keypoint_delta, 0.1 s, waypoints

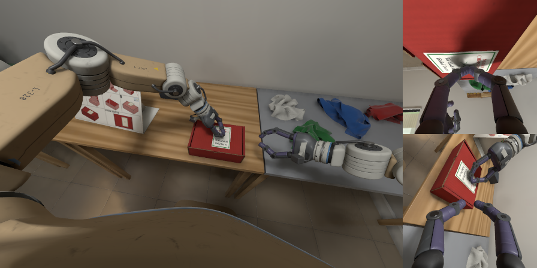R 221 411 257, -67 51 54, -9 -78 62, 15, tips 0 -16 146, 0 15 146. L 93 480 343, 57 81 -9, 18 -1 98, 0, tips 0 4 145, 0 -6 145. Base. Head 10 55. Camera 1372, 0 82 57, 100 0 0

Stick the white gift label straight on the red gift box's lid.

R521494503501503497500496503i500500500 L496506483500501501500500501t500483491i500526486 B500500500 E495499
